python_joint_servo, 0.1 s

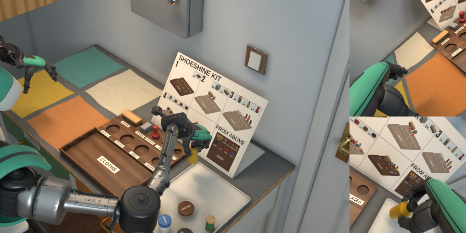R joints 84 52 -78 91 57 -62 42, 627 -233 122, 1 0 -100, 100 3 1, 25, tips 15 25 125, 24 65 125, 6 64 126, -10 43 56, -22 42 51. L joints 14 39 24 143 49 -112 20, 379 316 212, 0 0 -100, -100 0 0, 96, tips 15 12 123, 21 -106 124, 4 -106 125, -13 -107 122, -28 -104 102. Torso joints 239. Base. Camera -139 -981 1172, 51 57 -65, 74 -67 1
right.servo_j([1.458, 0.905, -1.358, 1.593, 1.000, -1.082, 0.740])
right.gripper.move(0.025)
right.move_thumb(0.015, 0.025, 0.125)
right.move_index(0.024, 0.065, 0.125)
right.move_middle(0.006, 0.064, 0.126)
right.move_ring(-0.010, 0.043, 0.056)
right.move_little(-0.022, 0.042, 0.051)
left.servo_j([0.240, 0.684, 0.415, 2.488, 0.862, -1.958, 0.343])
left.gripper.move(0.096)
left.move_thumb(0.015, 0.012, 0.123)
left.move_index(0.021, -0.106, 0.124)
left.move_middle(0.004, -0.106, 0.125)
left.move_ring(-0.013, -0.107, 0.122)
left.move_little(-0.028, -0.104, 0.102)
torso.move(0.239)
base.move(0.000, 0.000, 0.000)

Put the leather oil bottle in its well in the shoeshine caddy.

right.servo_j([1.468, 0.814, -1.367, 1.572, 0.963, -1.116, 0.797])
right.gripper.move(0.010)
right.move_thumb(0.016, 0.039, 0.121)
right.move_index(0.023, 0.060, 0.124)
right.move_middle(0.006, 0.057, 0.123)
right.move_ring(-0.010, 0.042, 0.056)
right.move_little(-0.021, 0.041, 0.052)
left.servo_j([0.238, 0.684, 0.416, 2.488, 0.862, -1.957, 0.343])
